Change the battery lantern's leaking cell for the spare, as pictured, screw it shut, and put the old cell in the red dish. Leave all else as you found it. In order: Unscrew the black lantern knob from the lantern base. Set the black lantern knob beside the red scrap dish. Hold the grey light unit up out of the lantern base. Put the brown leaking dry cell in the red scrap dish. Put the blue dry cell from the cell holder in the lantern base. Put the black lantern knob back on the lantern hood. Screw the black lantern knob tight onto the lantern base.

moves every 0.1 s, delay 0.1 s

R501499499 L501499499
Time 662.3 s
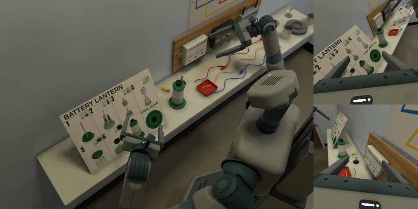C553 R566730517409541491487494599128e662778509 L483732404502539592595529485128e472781306

R501497499 L500498499
R500494499e500494500 L500494499e500495500
R500488499e500489500 L500488499e501490500
R500481498e500482500 L501481498e501483500
R501475498e500476500 L501475498e500477500
R501469498e500470503 L501469498e498471501
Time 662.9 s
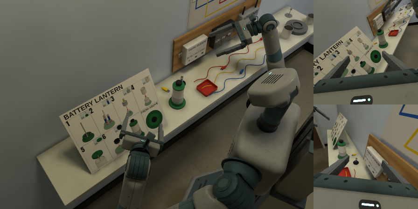C553 R566726517409541491487494599128e662773509 L483728404502539592595529485128e472777306

R501465499e500466504 L500465499e496467502
R500466499e500468503 L500467499e497468501
R500468499e500470502 L501470499e499471500
R500470499e500472501 L501471499e500472500
R501470499e500472500 L501471499e500472500
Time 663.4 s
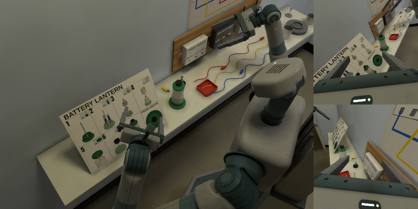C553 R566712517409541491487494599128e662761510 L483715404503539592595529485128e471764306

R501470499e500471500 L500470499e500472500
R501471498e500472499 L500471498e501473500
R501471498e500472500 L500471498e501473500
R500472498e500473499 L501472498e501474500
R500471499e500472500 L501472499e501473500
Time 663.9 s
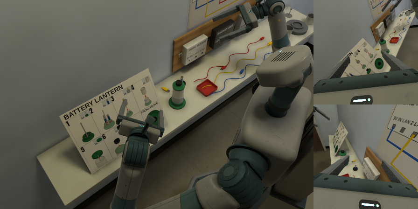C553 R566702517409541491487494599128e662749510 L483704404502539592595529485128e471752306

R500471499e500472500 L501471499e501473500
R501470499e500471500 L501471499e501472500
R501469498e500471500 L501470498e500471500
R501469498e500470501 L501469498e500471500
R501470498e500471501 L500470498e500471500
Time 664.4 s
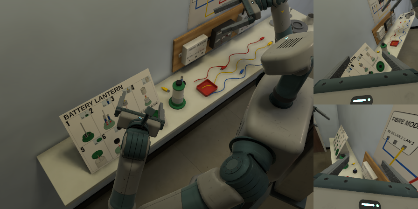C553 R566690517409541491487494599128e662738510 L483693404502539592595529485128e471741306

R501471499e500472500 L500471499e500473500
R500471499e500472500 L500472499e501473500
R500472499e500473499 L501472499e502474500
R500474498e500475497 L501474498e504476499
R501479498e500480496 L501479498e505481498
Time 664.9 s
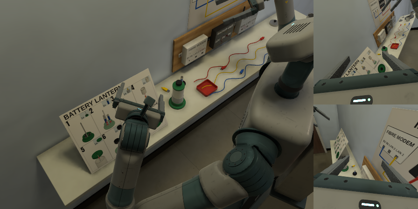C553 R566678517409541491487494599128e662726510 L483680404502539592595529485128e471730306

R501486498e500486497 L500486498e504487499
hold
hold
hold
L501498499
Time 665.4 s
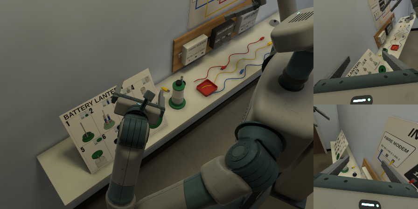C553 R566675517409541491487494599128e662723509 L483677404502539592595529485128e472727306

hold
hold
hold
B495497495
B484491485
R503498499 B469483473
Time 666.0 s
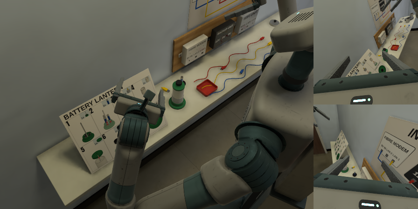C553 R568675517409541492488494599128e667723508 L484678405504539592595528484128e473726308

B457476463
B449472456
B447471454
B449473455
B456476460
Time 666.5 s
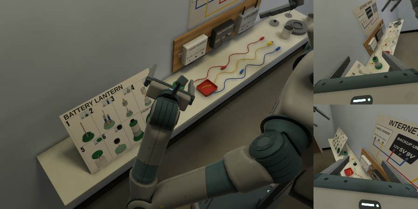C553 R617675520409541504502494600128e714723497 L519677421516539591591529471128e493726327

B466481469
B479488481
hold
hold
hold
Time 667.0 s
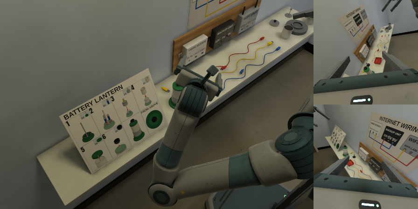C553 R642675519409541512510494599128e733723490 L536677427523539589589529465128e502727334

hold
hold
hold
hold
hold
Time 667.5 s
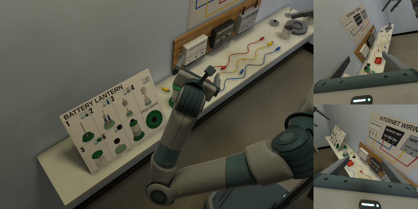C553 R642675519409541511510494599128e733723490 L536677428523539589589529464128e502726334

hold
hold
hold
R494503498 L499506501500499499500
R484509498500501499500 L496516505499497498500
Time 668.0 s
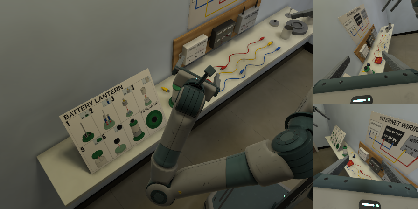C553 R641675519410541511510494599128e733723490 L535677428523539589589529465128e502727334

R468518497499501498500 L491532511497493497500
R455526497499502496500 L487546516496490496500
R445532496498502495500 L486557519495488495500
R440535495498502495500 L485563520495487494500
R438535492498503495500 L487566520495486494500e544544493
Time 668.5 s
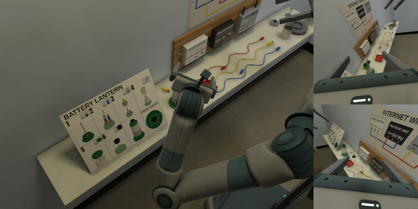C553 R626684519412545512511495599128e731721493 L531693434516542589594523473128e512739332

R439535491498503494500 L488567519495486494497e546543495
R442532489497503493500 L490563517495487494500e545538496
R447529489497503493500e492451537 L492559514495488494500
R453525489497503494500e489448536 L494552512496489495496
R460522489498503494500 L495546509496490496500
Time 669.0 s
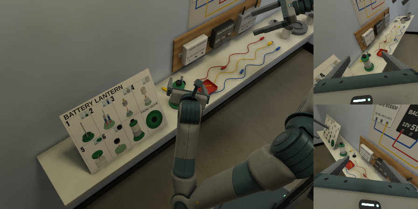C553 R602697516417554514515498599128e728706505 L527718441504548588599513489121e529754330

R466519490498503495500e472474529 L497540508497491496500
R469517490498503495500e457504524 L497537506497492496500
R466518489497504494500e436532521 L498539507497492496495
R460520486496504492500e418541521 L498545508496490496500
R454522483496505490496e406538520 L499551508496489495497
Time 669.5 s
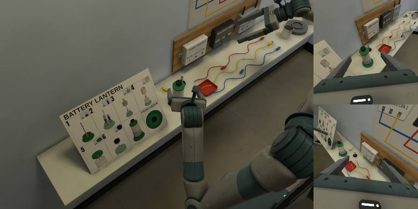C553 R588706512422561515520501598128e710707515 L526735445496551586600507500116e542761329

R448523479495505488500e396532517 L499554508496488495500
R444524475495506486488 L501552507496489495500
R442524470494507485500 L501541505497491496500
R442524467494508483489e390503502 L502527503
R443523464493508482500e400484503 L501513500499497499500
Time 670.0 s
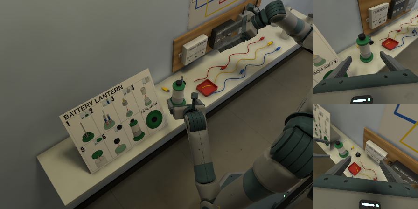C553 R567716504436575516528504596102e667717520 L525755449488557582599501514113e556767329

R445522462492508481489e408466504
R447520460492509480500e412455502
R449518459491510479491e414448497
R451516457491510479500e419446492 L500499499
R454514456491510479490e423444486
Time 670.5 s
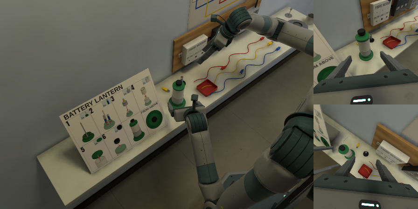C553 R544725488461591513541505591082e631701520 L525757449487557581599500516113e557768329

R458511455491509479500e427443480
R461509455491509479493e432444475
R464507457491509481500e437448470
R469505462492509483500e445462467
R477502471494507488500e460478472
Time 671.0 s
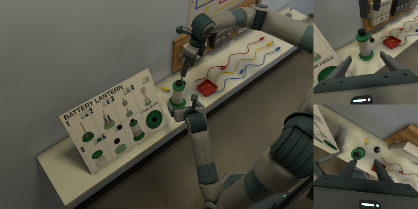C553 R528730471490599505553501585065e603679510 L525757449487557581599500516113e557768329

R486501481496504492500
hold
hold
R501499499
hold
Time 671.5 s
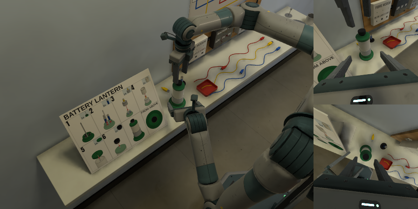C553 R523731465500600500558499582065e597677504 L525757449487557581599500516113e557768329

hold
hold
hold
R502498500 L502498500
hold
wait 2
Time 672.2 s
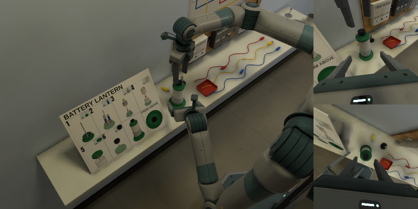C553 R523731465500600500558500582065e597677505 L525757449487557581599500516113e557768329

hold
R501499500500519500500e500492501 L500505506500500500494
R501499500500538500500e501488502 L498511513500500500483
R501499500500553500500 L496522526
R501499500500559501500 L494529535500500500494
R502499500500560501500 L495530537
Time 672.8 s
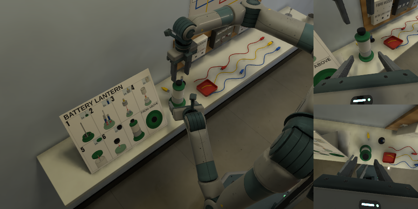C553 R523731465500600500589500547065e597674505 L524763455487557581599500516090e558768333

R502499500500561501500 L495526533500500500497
R502499500500560500500 L497521527
R501499499500560500500 L497518522
R501499499500560500500 L498514517
R501500499500558500494 L498510512
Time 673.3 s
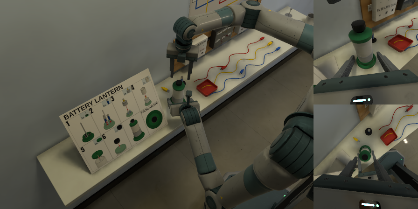C553 R523731465500600500591500458065e597676505 L522772467487557581599500516087e559768340

R501505500500542500500 L500505507
R500512500500524500491 L500502503500500501468
R500519501
R499524501500502500495
R500523501 L501499499500500500500
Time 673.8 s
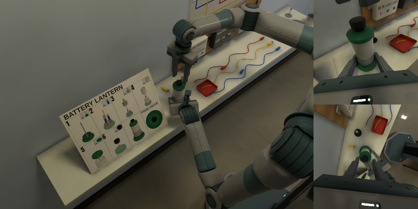C553 R522736465500600500574500433046e597679504 L522774468487557581599500516067e560768341

R501521500
R501516499500500501500
R501511499
hold
hold
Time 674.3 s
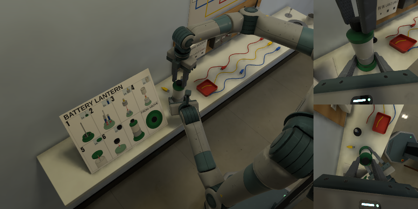C553 R522743466500600500575500433046e598683504 L522774468487557581599500516067e560768341

hold
R501499500500500500472
hold
hold
hold
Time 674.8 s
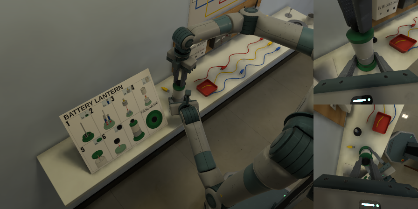C553 R522743466500600500575500433029e598683504 L522774468487557581599500516067e560768341

R501499499500496500500
R501499499500477500500
R501499499500455500500
R501499499500437500500
R501499499500429500500
R501499499500426500500
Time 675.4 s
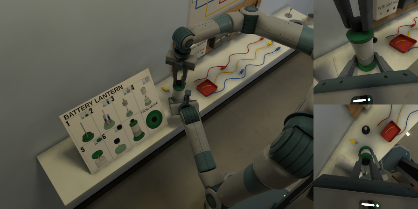C553 R522743466500600500599500485029e598681505 L522774468487557581599500516067e560768341

R501499499500425500500
R501499499500425500500
R502499499500425500500
R502499499500425500500
R502499499500425500500
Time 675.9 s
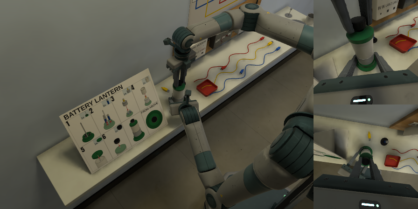C553 R522743466500600500563501577029e598678505 L522774468487557581599500516067e560768341

R501499500500426500500
R501499500500426500500
R501499500500426500500
R501499499500425500500
R502499499500425500500
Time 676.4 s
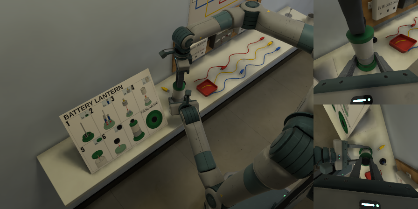C553 R522743466500600500457500590029e598676505 L522774468487557581599500516067e560768341

R502499500500425500500
R502499500500425500500
R501499500500425500500
R501499500500425500500
R501499500500426500500
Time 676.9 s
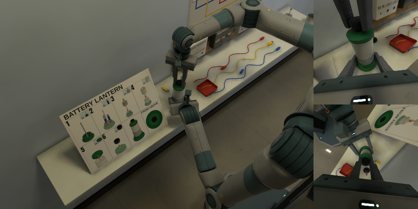C553 R522743466500600500402500519029e597674506 L522774468487558581599500516067e560768341

R501499500500426500500
R501499500501426500500
R501499500501425500500
R501499500501425500500
R501499500500425500500
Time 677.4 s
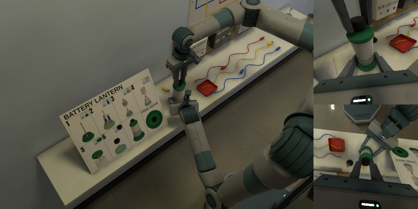C553 R522743466500600500434500425029e597673506 L522774468487557581599500516067e560768341

R501499500500425500500
R501499500500425500500
R501499500500429500500
R501499499500449500500
R501499499500471500500
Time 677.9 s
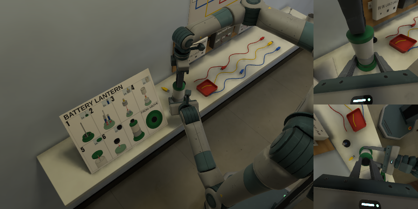C553 R522742466500600500525500403029e597671506 L522774468487558581599500516067e560768341

hold
hold
hold
hold
R501499500500523500514
R501499500500546500500
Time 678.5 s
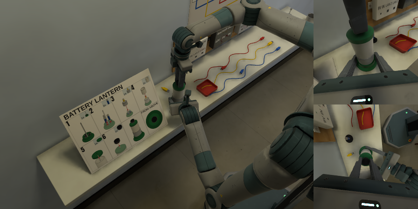C553 R522742466500600500534500406029e597671506 L522774468487557581599500516067e560768341

R501499500500565500500
R501499499500572500500
R501499499500574500500
R501499499500574500500
R501499499500574500500
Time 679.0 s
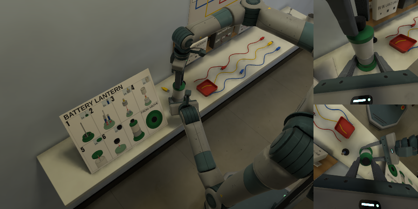C553 R522742466500600500449500414043e597673505 L522774468487557581599500516067e560768341

R501499499500574500500
R501499499500575500500
R501499500500575500500
R501499500500575500500
R501499500500574500500
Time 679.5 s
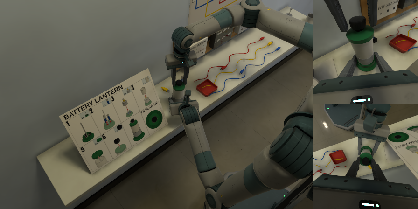C553 R522742466501600500400501500043e597674505 L522774468487557581599500516067e560768341

R501499499500574500500
R501499499501574500500
R501499499501575500500
R501499499501575500500
R501499499500575501500
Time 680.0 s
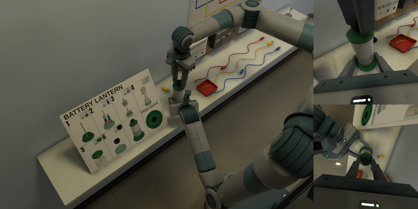C553 R522742466501600500449501586043e597676505 L522774468487557581599500516067e560768341

R501499499500574501500
R501499500500574501500
R501499500500574500500
R501499500500575500500
R501499499500575500500
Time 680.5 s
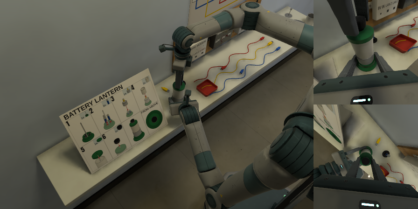C553 R522742466500600499547501588043e598678505 L522774468487557581599500516067e560768341

R501499499500575500500
R501499499500574500500
R501499500500574500500
R501499499500574500500
R501499499500575500500
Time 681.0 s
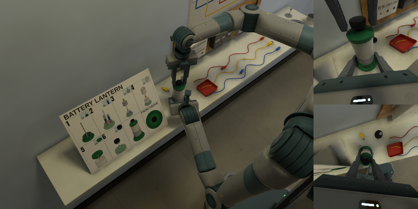C553 R522742466499600500600501505043e598681505 L522774468487557581599500516067e560768341

R501499499500571500500
R501499500500552500500
R501499500500526500475
R501499500500488499500
R501500499500458499500
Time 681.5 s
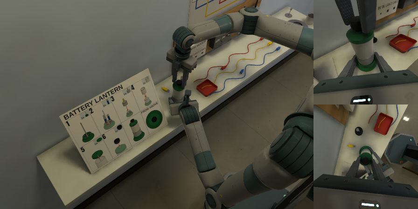C553 R522742466499600500579500438029e598683504 L522774468487557581599500516067e560768341

R501499499500437500500
R502499499500429500500
R502499499500426500500
R501499499500425500500
R501499499500425500500
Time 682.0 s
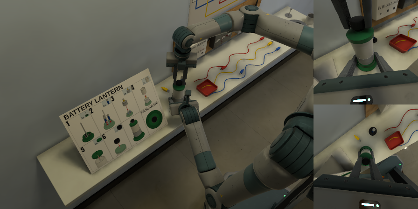C553 R522742466499600500599501516029e598680505 L522774468487557581599500516067e560768341

R501499499500425500500
R502499499500425500500
R502499500500425500500
R502499500500426500500
R502499500500426500500
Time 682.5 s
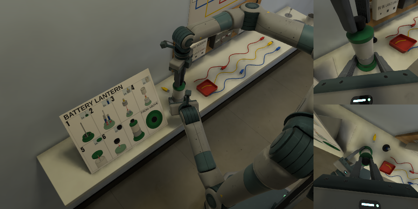C553 R522742466500600499536501593029e598677506 L522774468487557581599500516067e560768341

R501499500500426500500
R501499500500425500500
R501499500500425500500
R501499500500425500500
R502499500500425500500
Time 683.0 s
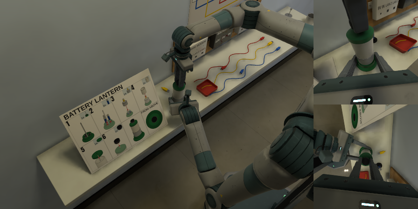C553 R522742466500600499439501579029e597675505 L522774468487557581599500516067e560768341

R502499500500425500500
R502499500500425500500
R501499500500426500500
R501499500501426500500
R501499500501426500500
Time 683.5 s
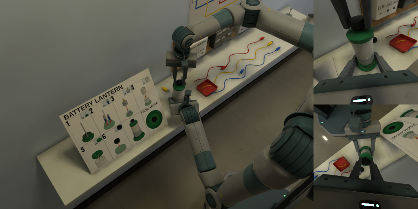C553 R522742466500600500401500488029e597674506 L522774468487558581599500516067e560768341

R501499500501425500500
R501499500500425500500
R501499500500425500500
R501499500500425500500
R501499500500425500500
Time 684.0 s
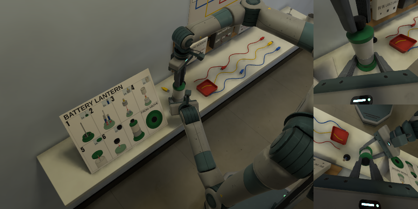C553 R522742466500600500460500408029e597672506 L522774468487558581599500516067e560768341

R501499500500429500500
R501499500500449500500
R501499499500471500500
hold
hold
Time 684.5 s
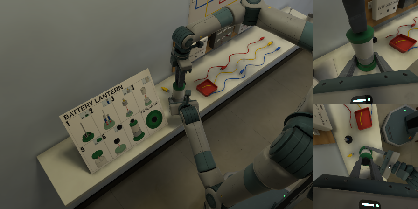C553 R522742466500600500533500406029e597671506 L522774468487557581599500516067e560768341

hold
hold
R501499500500523500514
R501499500500546500500
R501499500500565500500
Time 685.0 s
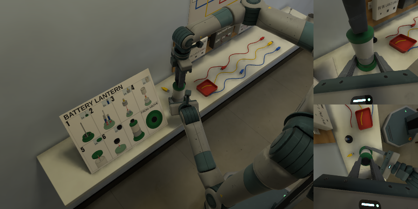C553 R522742466500600500517500401043e597671506 L522774468487557581599500516067e560768341

R501499499500572500500
R501499499500574500500
R501499499500574500500
R502499499500574500500
R502499499500574500500
